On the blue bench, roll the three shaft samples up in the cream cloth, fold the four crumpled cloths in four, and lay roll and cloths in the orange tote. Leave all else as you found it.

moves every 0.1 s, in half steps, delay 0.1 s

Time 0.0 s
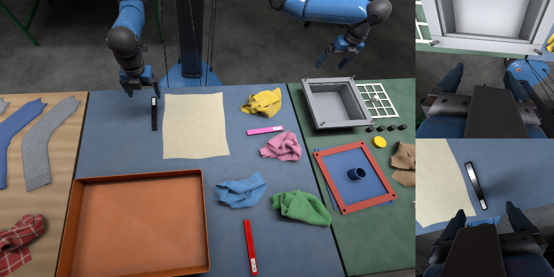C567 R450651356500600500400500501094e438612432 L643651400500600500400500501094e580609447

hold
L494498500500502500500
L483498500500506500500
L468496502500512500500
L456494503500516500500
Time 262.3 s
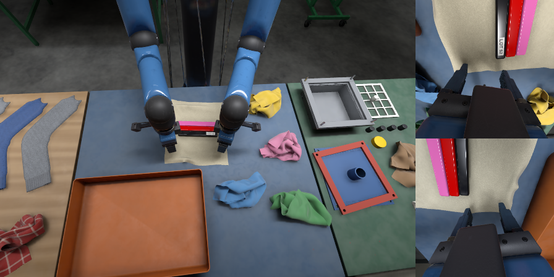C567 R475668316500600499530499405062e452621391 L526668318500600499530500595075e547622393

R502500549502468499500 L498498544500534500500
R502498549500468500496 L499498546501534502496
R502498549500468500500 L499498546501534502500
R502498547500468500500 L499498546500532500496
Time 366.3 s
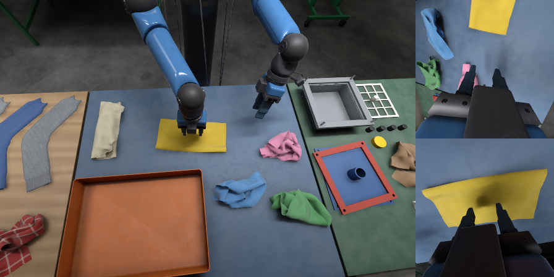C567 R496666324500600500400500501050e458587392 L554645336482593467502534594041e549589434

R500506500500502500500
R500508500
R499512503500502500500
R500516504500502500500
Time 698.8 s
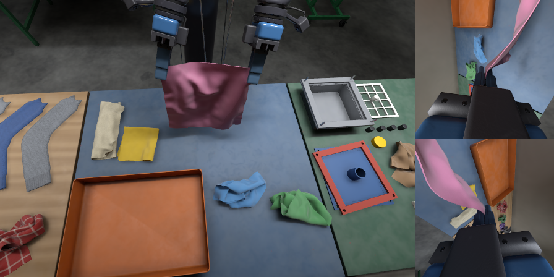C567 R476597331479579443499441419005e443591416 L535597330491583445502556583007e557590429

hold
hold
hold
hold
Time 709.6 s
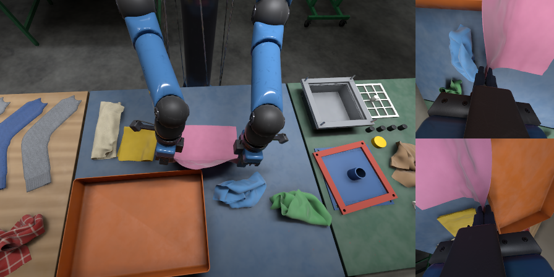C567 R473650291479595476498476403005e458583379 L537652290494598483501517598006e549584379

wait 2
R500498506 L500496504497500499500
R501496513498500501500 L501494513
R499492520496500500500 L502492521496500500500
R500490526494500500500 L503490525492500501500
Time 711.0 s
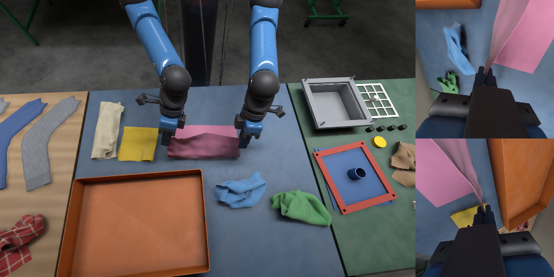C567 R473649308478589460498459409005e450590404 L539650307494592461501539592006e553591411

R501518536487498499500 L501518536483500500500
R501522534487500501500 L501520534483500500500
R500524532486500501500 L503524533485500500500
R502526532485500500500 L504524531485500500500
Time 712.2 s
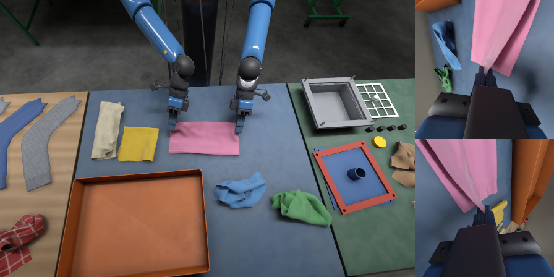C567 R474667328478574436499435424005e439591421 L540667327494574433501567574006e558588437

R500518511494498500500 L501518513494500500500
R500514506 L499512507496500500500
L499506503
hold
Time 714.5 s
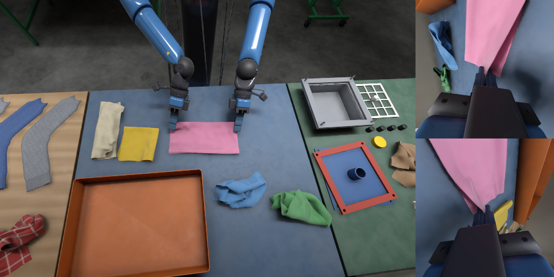C567 R474670331479572434499432427005e439590421 L540670330493571430502570571006e559587438

R499506498498502501510 L500504496498498501506
R499502498500500500507 L500502494
R500498496500500500515 L500498496500500500514
R500494494 L500496496
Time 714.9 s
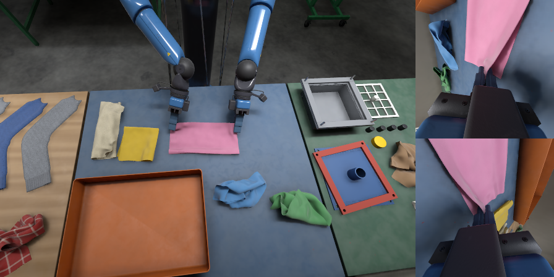C567 R474671330478571433499432427005e439591420 L540671329494570429501571570006e559588437

R500492496 L500494496
R502494506 L500494506
R506498515 L501494519
R507496523 L503494529
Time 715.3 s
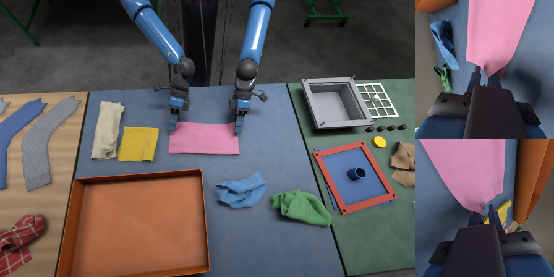C567 R475670330478571433499431427020e439591421 L540670329494571429501571571020e559588437

R509492529 L503494535
R510490530 L503492540
R510490530 L504490537
R507492519501502497500 L504490522502502499500
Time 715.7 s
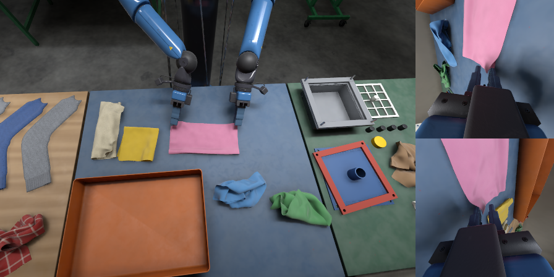C567 R477668337478571433499431427020e436590422 L541668337494571429501571571020e561585444

R507492506502506495505 L503492507503502501500
R508486499506514493500 L506492500505500502500
R510480498507518491512 L510490498508502503500
R514476499508524488500 L513484499510504504500
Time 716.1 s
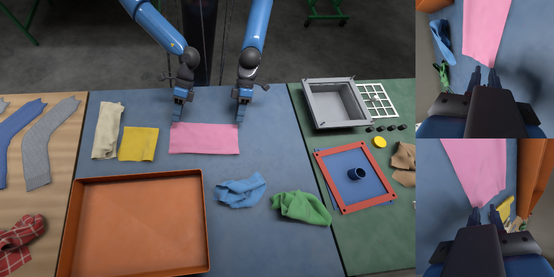C567 R479665338476575438489434426032e436590422 L542666339492573432501568573020e559584447

R519474499509530486506 L515480500512504504500
R520476496509532484500 L514478499512504504500
R519482493509532484507 L516478496513504506503
R520486490509530484500 L517480493513504506500
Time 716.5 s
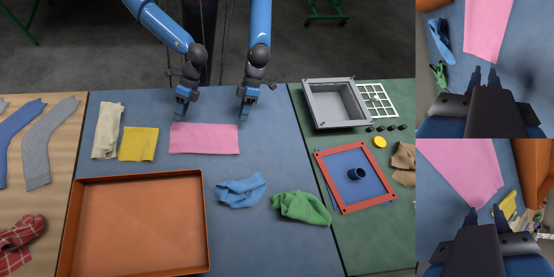C567 R482660338472580447467441427045e440591419 L545662339488578439501562579020e555584448

R523488487509530484506 L515480490513504506500
R523492487510532483500 L516480487513504506500
R523494487510532483507 L516482487513502506500
R522494485509530486500 L518482486513502506500
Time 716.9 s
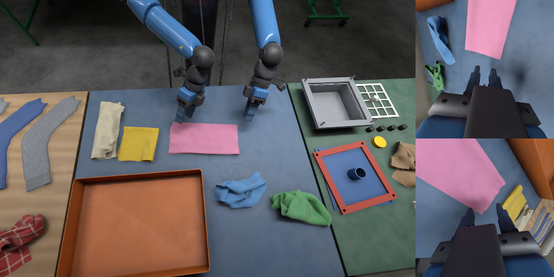C567 R487658335472587460443452434058e446591413 L549658337483583447501554584023e550585444

R522494485509530486506 L518482486513504506500
R525492486509532484500 L519482484513504506503
R525492486510532483507 L517482483513502506500
R522494485510530483500 L517482483513502506500
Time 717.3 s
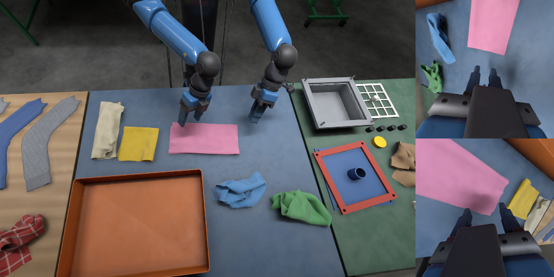C567 R492657332475593473424464447071e453590406 L553654333478587456501546589023e548588437

R524494484509530484506 L519482482513502506504
R525494486509530484500 L517482483513502506500
R526494485509532484506 L517482484513502506500
R524498484510532483500 L517482484513504506500
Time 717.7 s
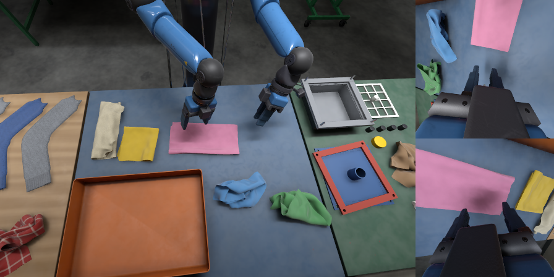C567 R498656328483598486408479467083e458589398 L557649329473590466500536593027e549590425

R526500483510530483506 L517482484513504506500
R527506481509530484500 L517480483513502506500
R527512481509530484503 L517482483513502506503
R524516484507526486500 L516484485513502506500
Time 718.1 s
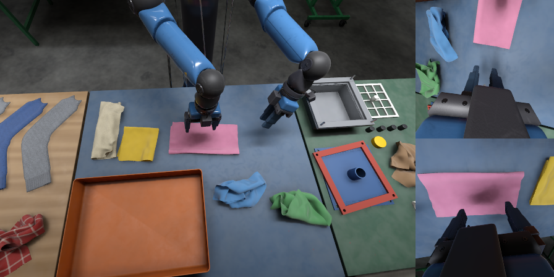C567 R503657324492600495401491486092e461587392 L560646326469591474501528596027e552591418

R520516486506520489500 L513486488510502504500
R513512490503514492500 L508490493
R509508494502510495500 L505494496503500501500
L502496499503500501500
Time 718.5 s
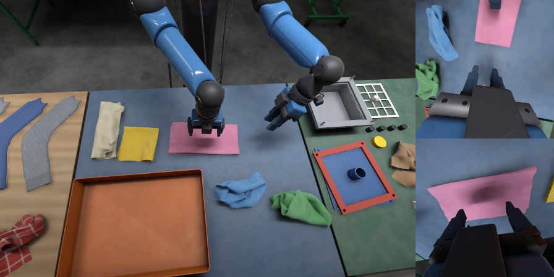C567 R507660321499600500400499501092e464585386 L563643323466592480501521598030e555591410

hold
R500500500499500498500 L500500500
hold
hold
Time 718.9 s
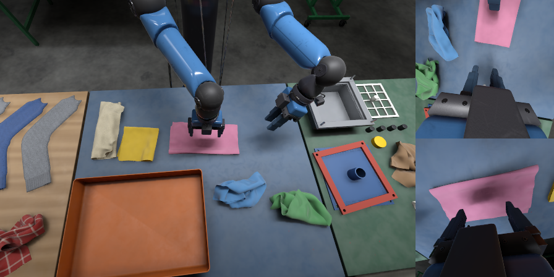C567 R507660321500600500400500502092e464585386 L563643323465592481501521598030e555591409

R500504500
R500510500
R500518500
R501526502
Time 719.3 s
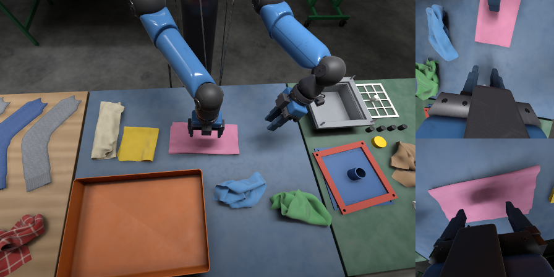C567 R508663321500600500400500501092e464584386 L563643323465592481501521598030e555591409

R503542501
R502552499
R502546499
R500532500
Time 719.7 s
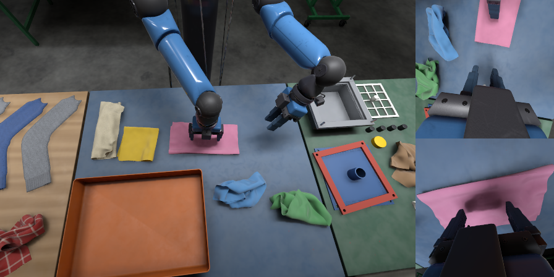C567 R508672321500600500400500501092e466583383 L563643323466592481501521598030e555591409

R500520500
R498512501
R499506503
hold
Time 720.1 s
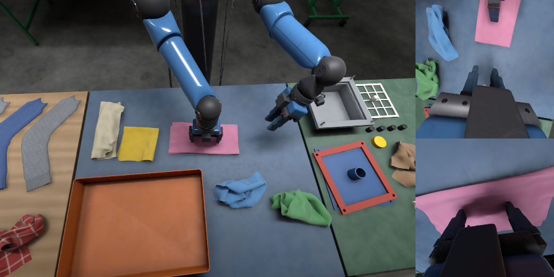C567 R508675321500600500400500501092e468582381 L563643323465592481501521598030e555591409

hold
R500504500500500500492
hold
hold
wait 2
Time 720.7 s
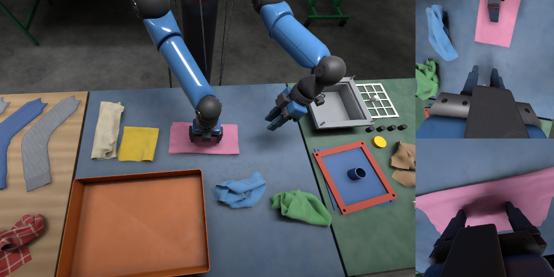C567 R508675321500600499400500501086e468582381 L563643323465592481501521598030e555591409

hold
R498504501500500500494
hold
hold
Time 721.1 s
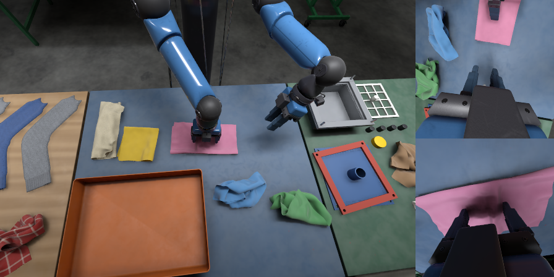C567 R508675321500600499400500501079e468582381 L563643323465592481501521598030e555591409

hold
R498504501500500500492
hold
hold
hold
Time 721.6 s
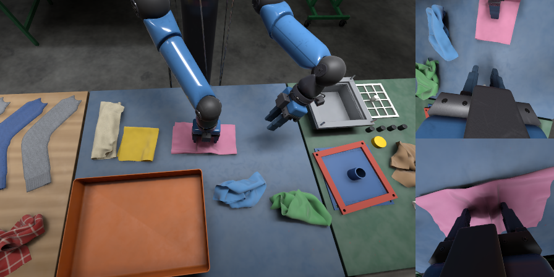C567 R508675321500600499400500501071e468582381 L563643323465592481501521598030e555591409

R499504503502500499494
hold
R498504501500500500500
R498504501500500500493
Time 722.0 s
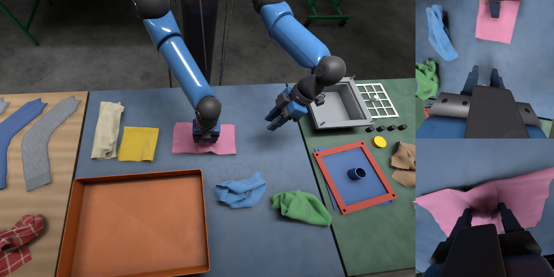C567 R508675321500600500400500501065e468582381 L563643323465592481501521598030e555591409

hold
R501504502
hold
hold
R499504503500500500493
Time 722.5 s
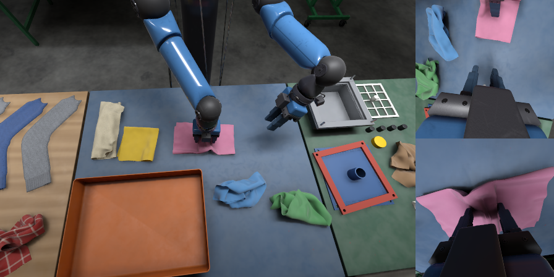C567 R508675321500600500400500501058e468582381 L563643323465592481501521598030e555591409

hold
hold
hold
R499504503500500500493
hold
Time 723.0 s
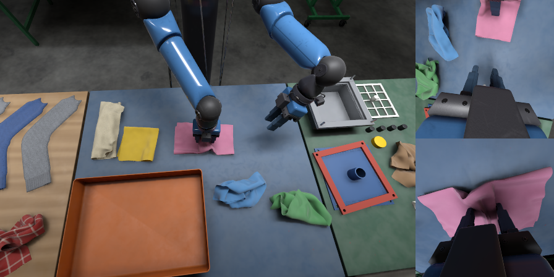C567 R508675321500600499400500501045e468582381 L563643323465592481501521598030e555591409

hold
hold
R498504501500500500493
hold
hold
